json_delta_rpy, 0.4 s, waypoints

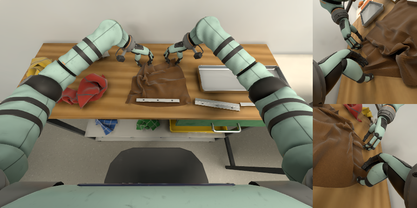R 592 -80 862, 1 2 -100, 30 95 2, 26, tips 13 21 103, 18 58 104, 4 61 104. L 579 56 862, 1 -2 -100, -31 95 -2, 28, tips 13 -19 104, 18 -58 104, 4 -61 105. Base. Head 0 55. Camera 145 0 1313, 43 0 -90, 0 -100 0

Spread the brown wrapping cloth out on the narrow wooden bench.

{"right": {"position": {"x": 0.9, "y": -0.5, "z": -1.8}, "rotation": {"roll": 0.2, "pitch": 0.0, "yaw": -0.1}, "grip": 0.10, "thumb": {"thumb_x": 1.3, "thumb_y": 11.1, "thumb_z": -2.0}, "index": {"index_x": 0.0, "index_y": -7.1, "index_z": -0.9}, "middle": {"middle_x": 0.0, "middle_y": -5.7, "middle_z": -0.3}}, "left": {"position": {"x": 0.7, "y": -0.5, "z": -2.2}, "rotation": {"roll": -0.2, "pitch": 0.0, "yaw": 0.0}, "grip": 0.11, "thumb": {"thumb_x": 0.6, "thumb_y": -14.2, "thumb_z": -2.9}, "index": {"index_x": 0.0, "index_y": 7.0, "index_z": -1.0}, "middle": {"middle_x": 0.0, "middle_y": 5.5, "middle_z": -0.8}}, "head": {"pan": -0.2, "tilt": 0.0}}
